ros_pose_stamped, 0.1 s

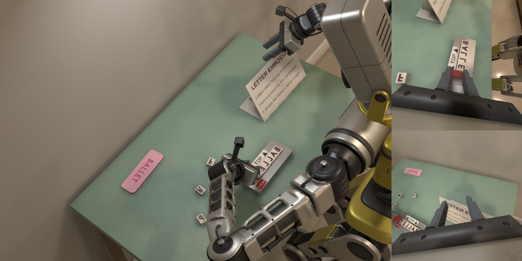R 465 -153 224, 60 38 -71, 53 -85 0, 44. L 315 157 74, 1 -68 -73, -100 -1 0, 27. Base. Camera -184 870 1445, 42 -42 -80, -79 -61 -9
right_pose: {position: {x: 0.4652, y: -0.1525, z: 0.2237}, orientation: {x: -0.888, y: -0.254, z: -0.369, w: 0.107}}
right_gripper: {position: 0.0441}
left_pose: {position: {x: 0.3155, y: 0.1568, z: 0.0737}, orientation: {x: 0.662, y: -0.653, z: 0.262, w: 0.257}}
left_gripper: {position: 0.0268}
base: {forward: 0.0000, left: 0.0000, turn_left: 0.000}

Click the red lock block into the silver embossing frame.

right_pose: {position: {x: 0.4654, y: -0.1527, z: 0.2235}, orientation: {x: -0.888, y: -0.254, z: -0.369, w: 0.106}}
left_pose: {position: {x: 0.3028, y: 0.1705, z: 0.0677}, orientation: {x: 0.656, y: -0.659, z: 0.259, w: 0.261}}
left_gripper: {position: 0.0170}
